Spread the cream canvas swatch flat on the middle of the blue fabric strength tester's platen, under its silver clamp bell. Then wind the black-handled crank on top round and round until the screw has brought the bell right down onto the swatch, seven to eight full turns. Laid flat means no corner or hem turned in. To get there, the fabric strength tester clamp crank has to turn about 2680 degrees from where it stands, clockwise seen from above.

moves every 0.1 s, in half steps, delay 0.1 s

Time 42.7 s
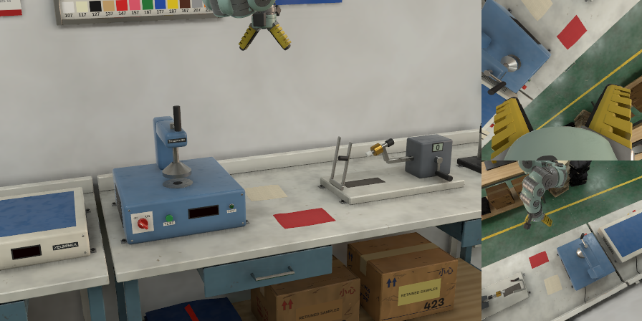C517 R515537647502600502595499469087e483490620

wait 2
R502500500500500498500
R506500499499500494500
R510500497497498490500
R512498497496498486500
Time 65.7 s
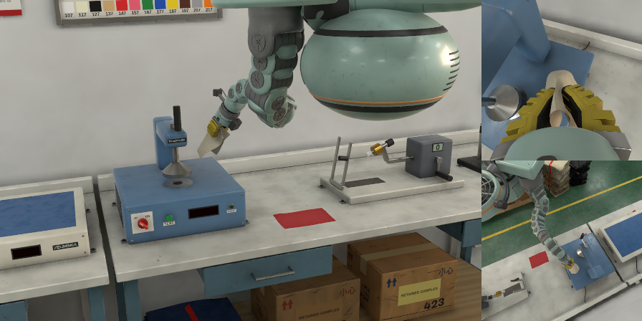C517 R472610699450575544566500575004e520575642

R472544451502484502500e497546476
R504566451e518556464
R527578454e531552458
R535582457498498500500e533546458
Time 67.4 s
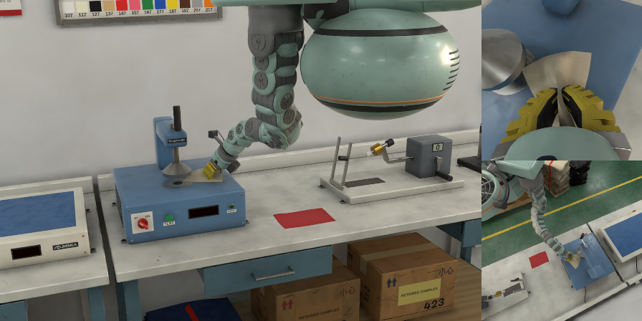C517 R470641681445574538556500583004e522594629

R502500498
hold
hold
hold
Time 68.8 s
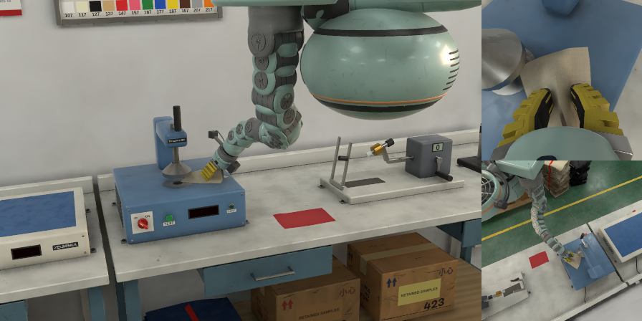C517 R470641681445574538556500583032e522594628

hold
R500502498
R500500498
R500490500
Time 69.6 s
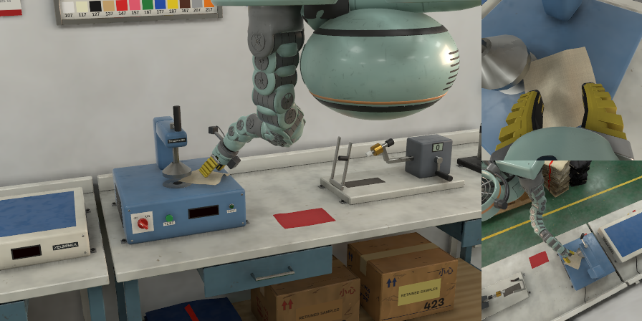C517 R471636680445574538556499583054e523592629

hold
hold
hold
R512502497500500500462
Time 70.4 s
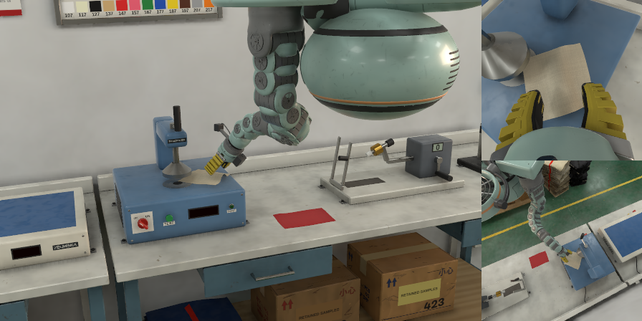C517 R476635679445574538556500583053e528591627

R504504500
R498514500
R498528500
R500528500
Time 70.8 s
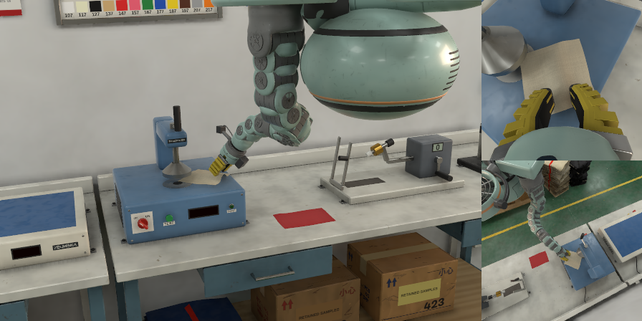C517 R477637678445574538556500583021e529591626

R500520500
R500512498
R500508500
hold
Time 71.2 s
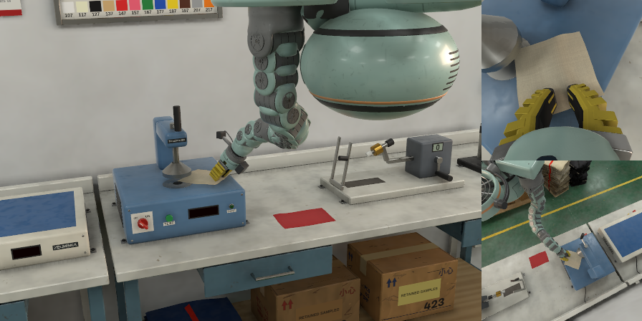C517 R477641679445574538556500583018e528594626

hold
hold
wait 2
R493504491500500502500
R477504479503500506500
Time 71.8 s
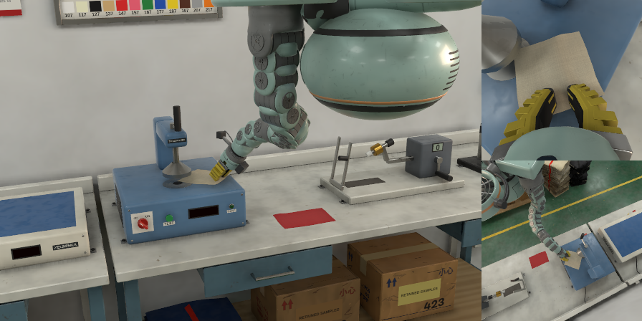C517 R477641679444574538556500583019e528594626

R464504470505500507500
R460504467507500509500
R457504465507500509500
R459504463505500507500
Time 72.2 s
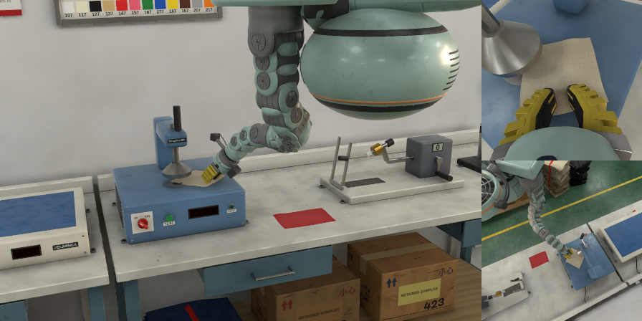C517 R469641673440569541556500583018e527596623

R460502467505500507500
R458502467505500505500
R458502471
R465502476
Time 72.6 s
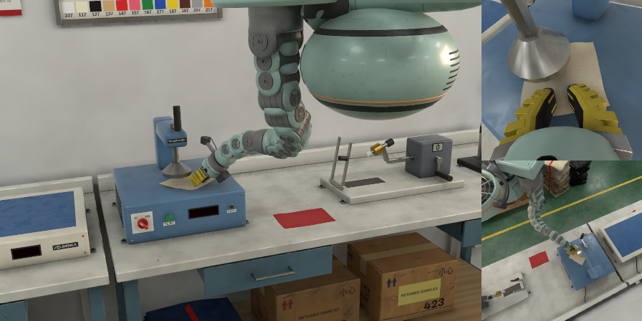C517 R460641666437564543556500583018e524598618

R478502485
R491502493
R498502498
hold
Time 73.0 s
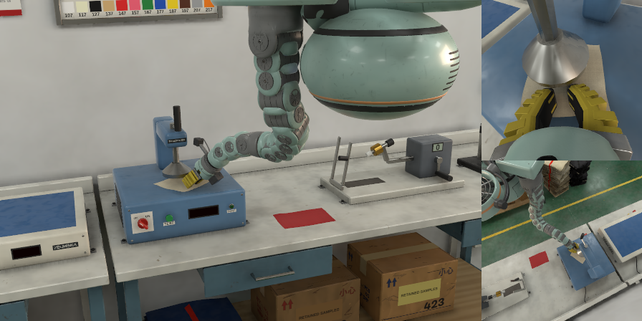C517 R456641663437564543556500583018e520600616

hold
R500502498500498500500
R495502495500494500500
R493504491502494500500
R491504489
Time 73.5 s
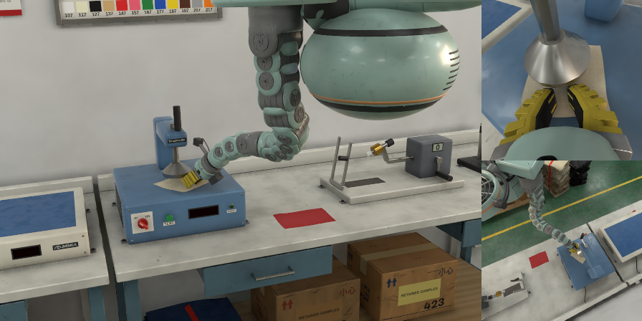C517 R455641663436564542555500584018e521600617

R493504489
R495504491
R495504491
hold
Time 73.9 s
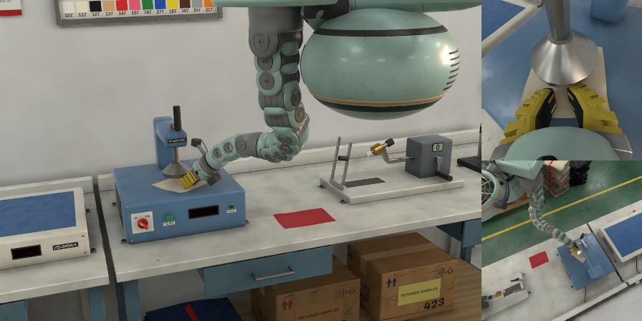C517 R454641661435564541554500584019e520600616

hold
hold
R500500500500500500500
hold
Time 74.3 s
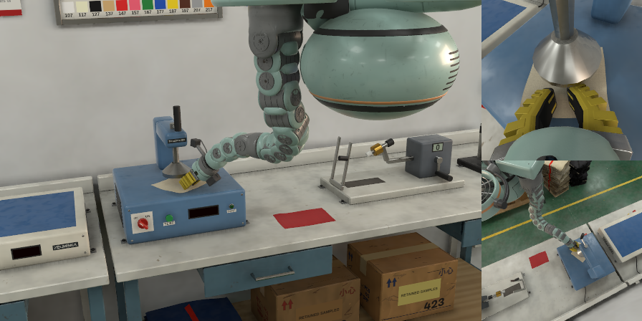C517 R454641661435564541554500584019e520601615

hold
hold
R500500500500500500518
hold
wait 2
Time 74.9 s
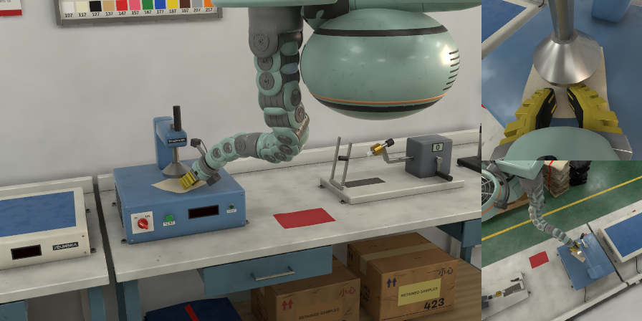C517 R454641661435564541554500584019e520601615

hold
hold
R503494496500500498512
R512480486
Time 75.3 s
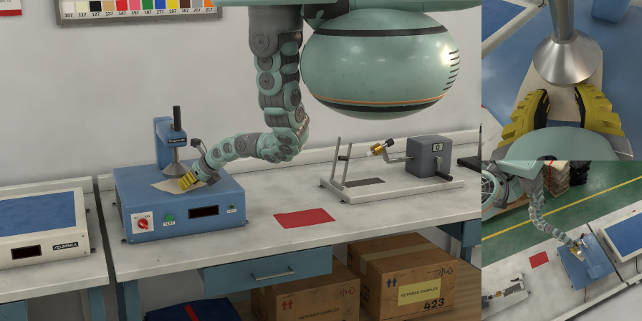C517 R454641661435564541554500584038e520601615

R523466475498502496510
R536464461495502493500
R541466453495504491500
R537474455495504491500
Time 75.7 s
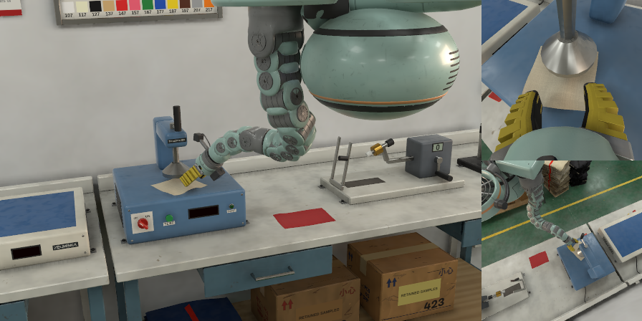C517 R458634655438567541555500584058e525598612

R525480471495502495500
R511490489
R504500498498500498503
hold
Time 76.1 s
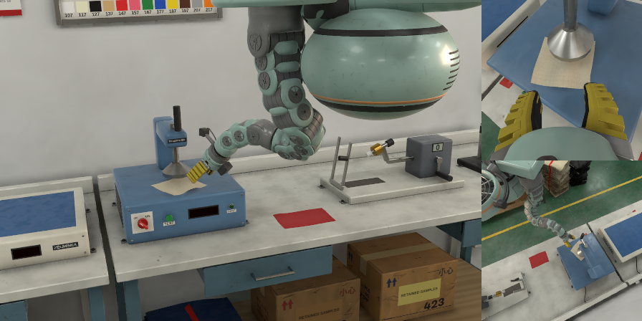C517 R464630648441571540556500583058e529596607

hold
hold
hold
hold
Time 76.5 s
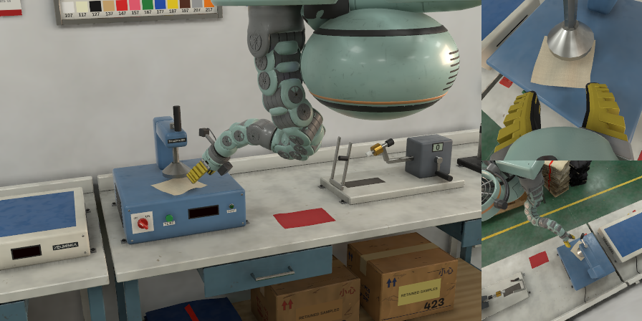C517 R464630648442571539556500583062e529596607

hold
R500498500
R500492500e500494496
R500480500500500500497e500482496
R500468500e500468498
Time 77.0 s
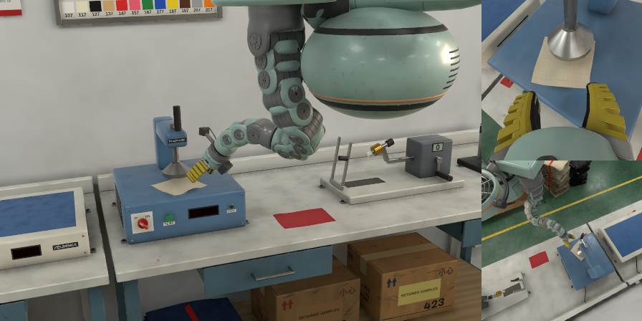C517 R464629648442571539556500583062e529595607

R500458500e500458500
R500450500e500454502
R500448500e500454502
R498454500e500456500
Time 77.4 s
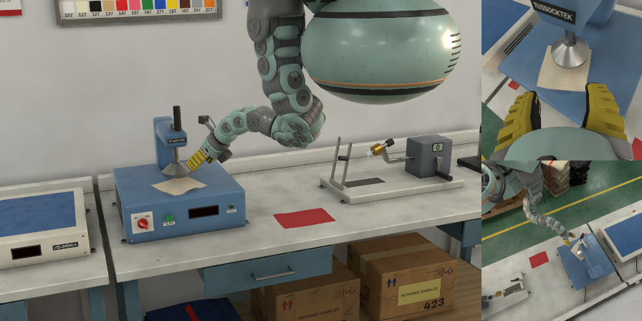C517 R464619648442571539556500583061e529587607

R498456500e500456500
R500456500e500456500
R500456500e500456500
R500458500e500458500
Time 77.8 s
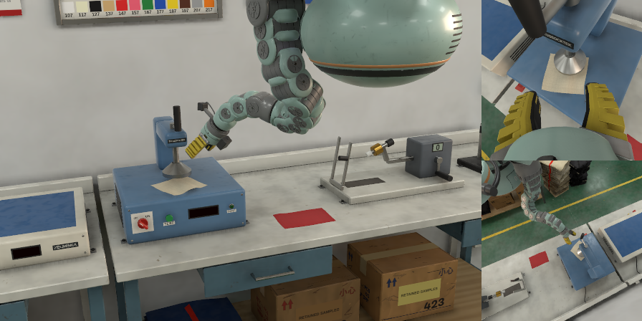C517 R464609648442571539556500583061e529577607

R500458500e500458500
R500458500e500458500
R500458500e500458500
R500458500e500458500
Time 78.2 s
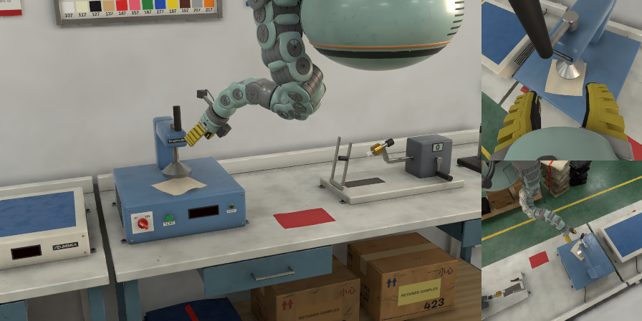C517 R464600648442571539556500583061e529568607

R500458500e500458500
R500460500e500458500
R500458500e500458500
R500460500e500458500
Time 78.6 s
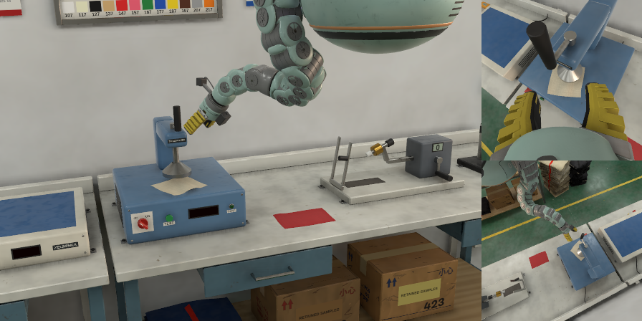C517 R464591648442571539556500583061e529559607

R500466500e500462498
R500478500e500472498
Re500486500
hold
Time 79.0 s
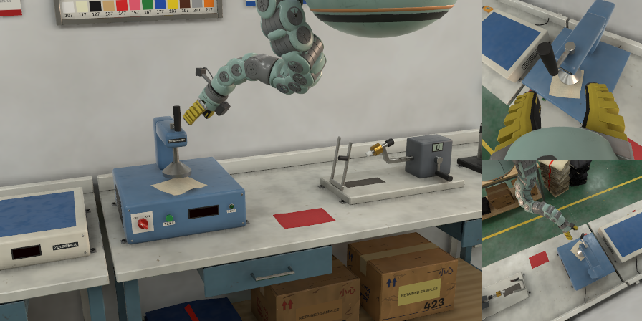C517 R464584648442571539556500583061e529551607

hold
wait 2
R500502500
R500508500e500510500
R500520500e500522500
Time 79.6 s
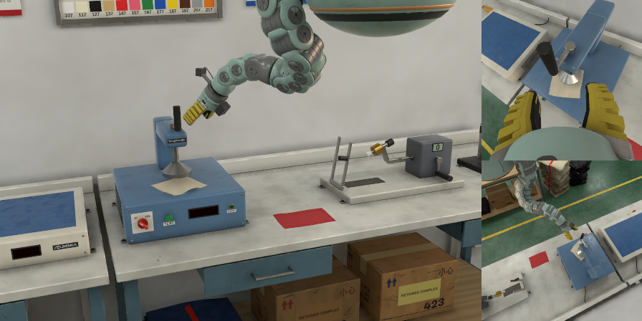C517 R464585648442571540556500583061e529550607

R500532500e500534500
R500542500e500540500
R500550498e502544498
R500552500e502546498
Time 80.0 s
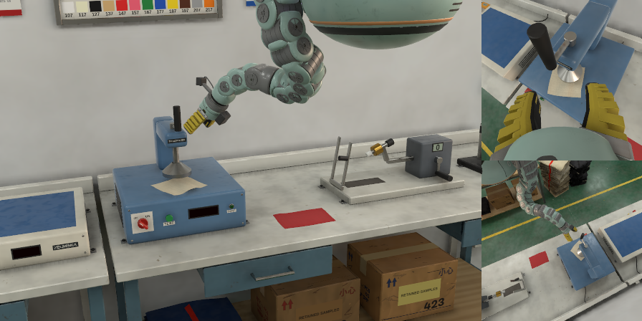C517 R464593648442571540556500583061e529557607

R500550500e500546500
R500544500e500544500
R500542500e502542500
R502542500e502542500
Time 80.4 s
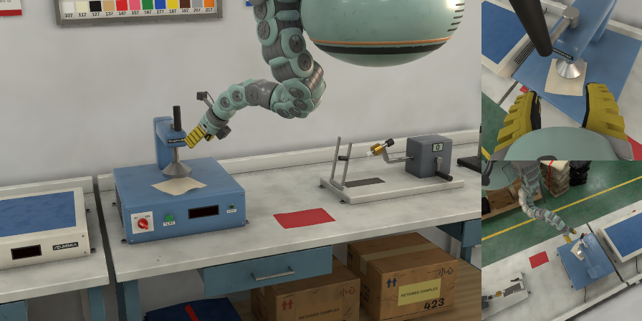C517 R464603648442571540556500583061e529567607

R500542500e500542498
R500538500e500540500
R500538500e500540500
R500540500e500540500
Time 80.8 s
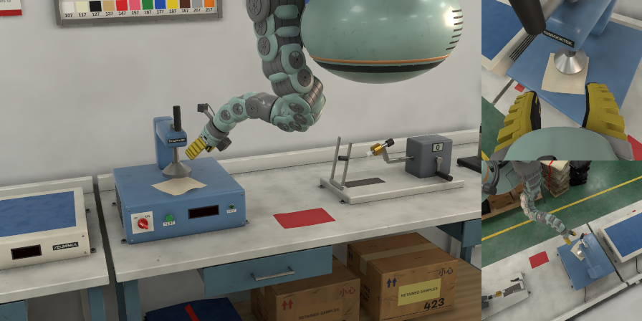C517 R464612648442571540556500583061e529576607

R500540500e500540500
R500540500e500540500
R500540500e502540500
R500542500e500542500
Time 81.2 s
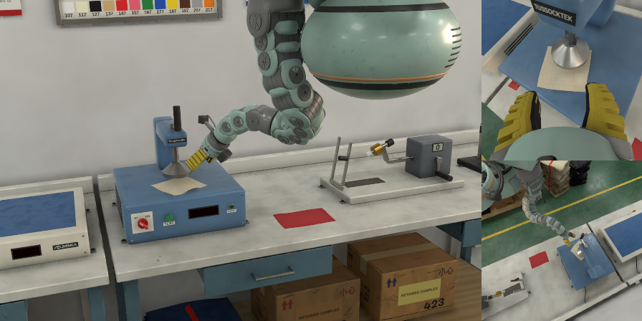C517 R464621648442571540556500583061e529585607

R500542500e500542500
R500536500e500540500
R500524500e500532500
R500512500e500518500
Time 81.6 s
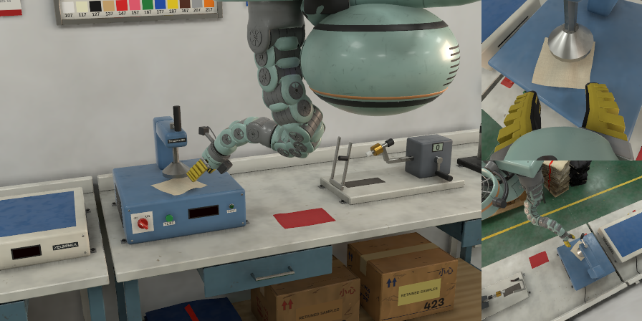C517 R464629648442571540556500583061e529594607

hold
hold
hold
hold
R489508505502498504460
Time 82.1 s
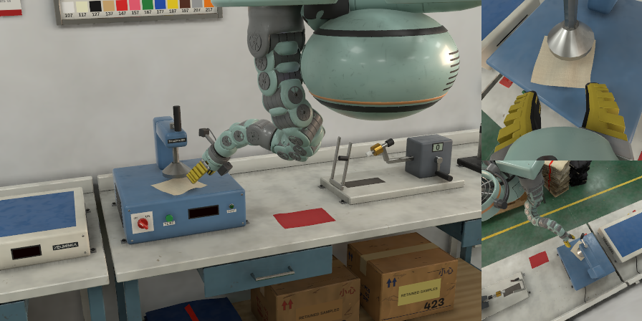C517 R464630648442571539556500583061e529596607

R475514511505498505460
R471518512505498507460
R469514512505498507500
R471516514505500507500
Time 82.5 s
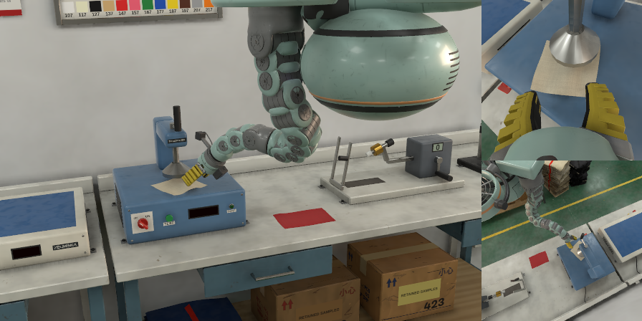C517 R459633650438567541555500584059e527598608

R473514513505500507460
R477516511
R483520510
R489518505
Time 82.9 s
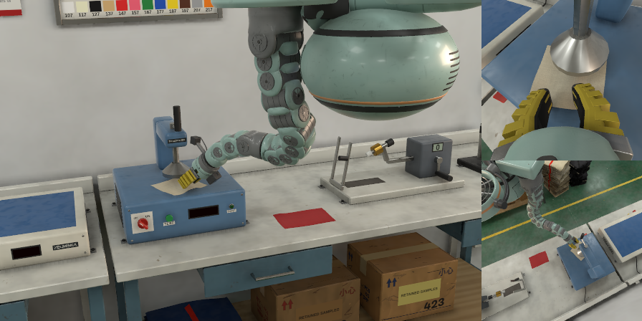C517 R454637653436564542555500584028e522601610

R494518503
R498516500
R498508500
hold
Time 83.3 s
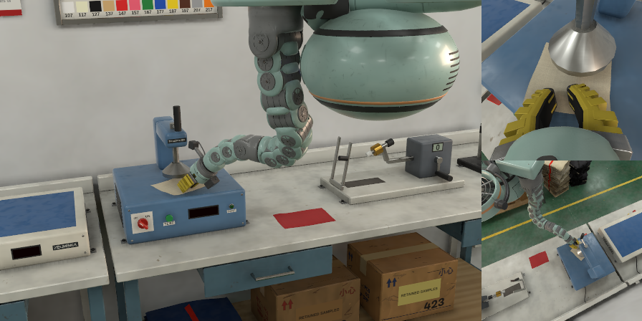C517 R453641654436564542555500584018e520602610

R500502500
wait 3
R500502502
R499502508
R499502512
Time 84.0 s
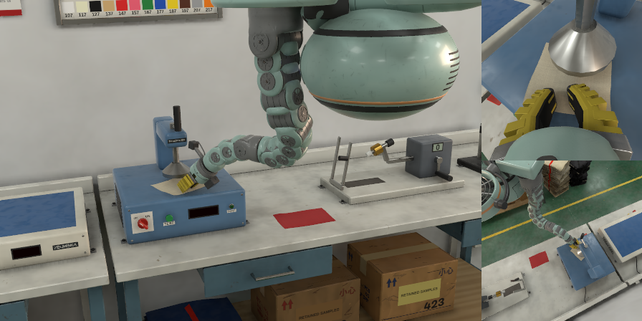C517 R453641654436564542555500584019e520602610

R500502516
R500502518
R500502516500500500500
R499502512
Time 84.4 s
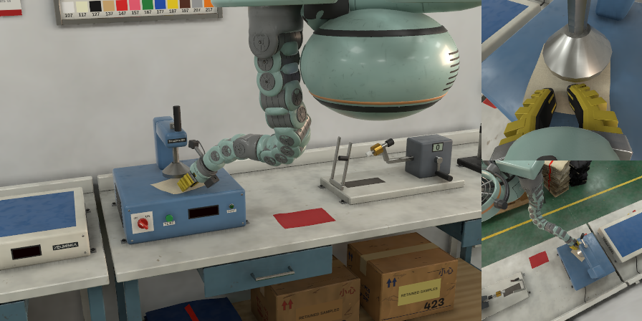C517 R453641657436564542555500584019e519602613

R501502508
hold
hold
hold
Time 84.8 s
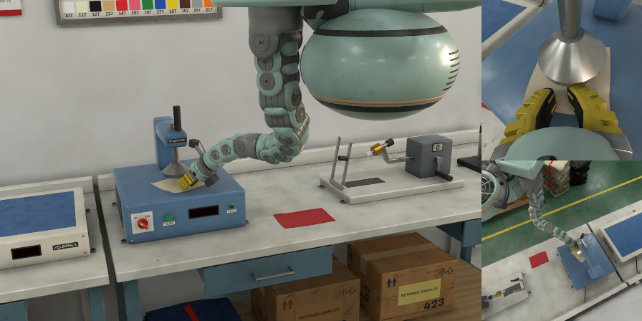C517 R453641659436564542555500584019e519601615

R502498500
R502494500
R504490498
R507488495
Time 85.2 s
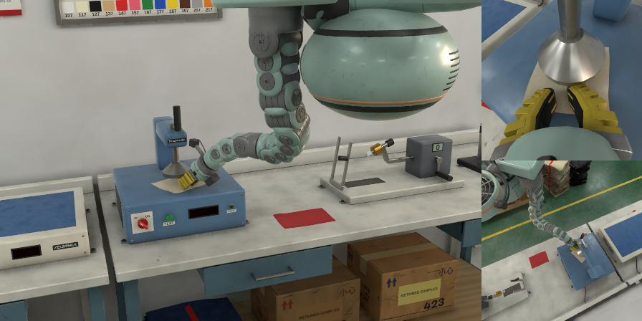C517 R453640659436565542555500584019e519601614

R511482493
R517482490500500500511
R518480482500500498500
R521482473497500494530
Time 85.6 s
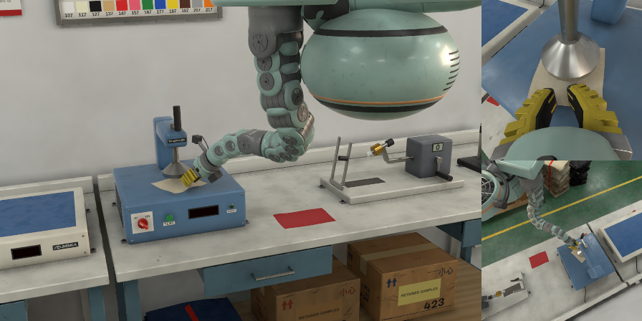C517 R456636656436564542555500584019e523600613

R524482467495502493500
R528478462495502493527
R524480467495502493500
R519486475
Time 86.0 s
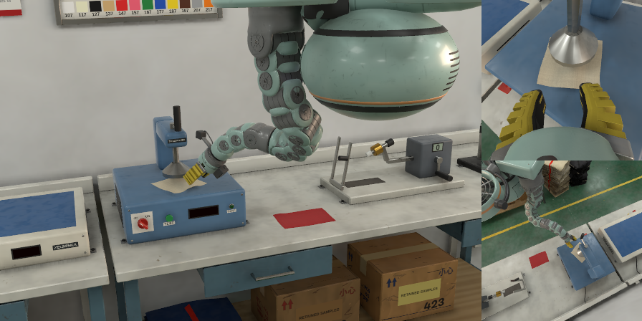C517 R461631649440569541556499583054e527597608

R508492487498500496500
R503500494
hold
hold
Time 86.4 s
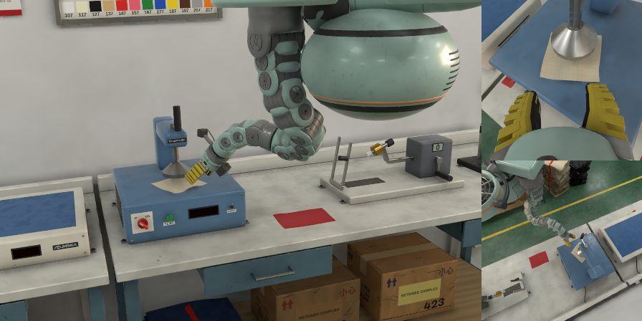C517 R463630646442571540556499583061e529596606

hold
R500494500
R500484500e500484498
R500472500e500470498
R498460500e500460498
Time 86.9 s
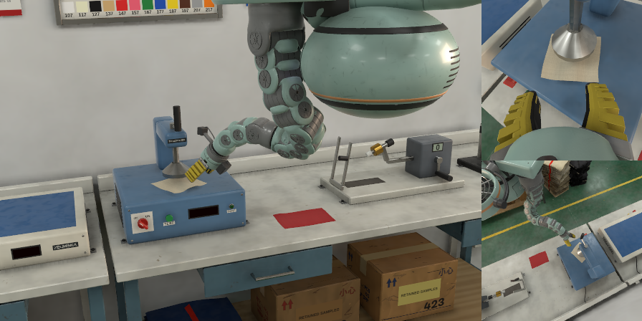C517 R463627646442571540556500583061e529595606

R500454500e500456500
R500444500e500452502
R500450500e500454502
R500458500e500458500
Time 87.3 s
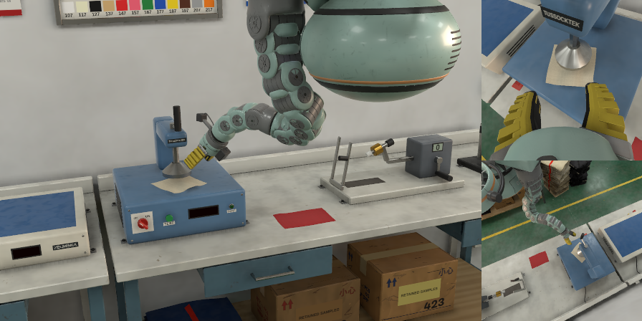C517 R463616646442571540556499583061e529585606

R502460502e500460500
R500462500e500460500
R500458500e500458500
R500458500e500458500
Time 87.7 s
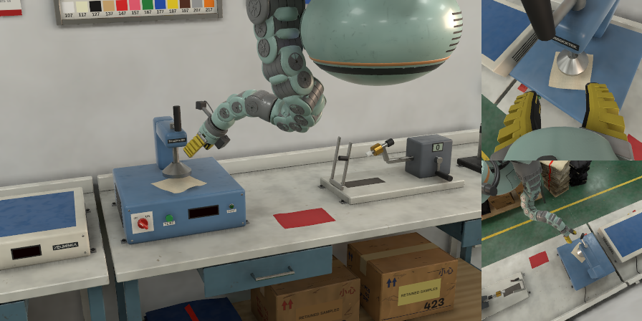C517 R463608646442571540556499583061e529576606

R500460500e500460500
R500462500e500460500
R500460500e500460500
R500460500e500460500
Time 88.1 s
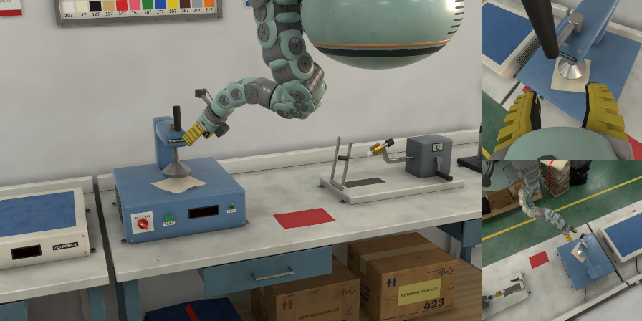C517 R463599646442571540556499583061e529567606

R500460500e500460500
R500460500e500460500
R500460500e500460500
R500464500e500460500
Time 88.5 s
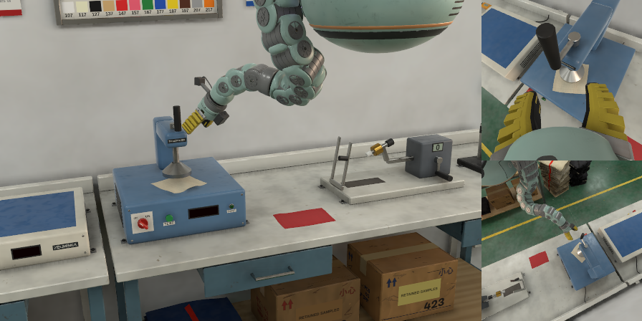C517 R463590646442571540556499583061e529558606

R500470502e500462498
R500480500e500474498
hold
hold
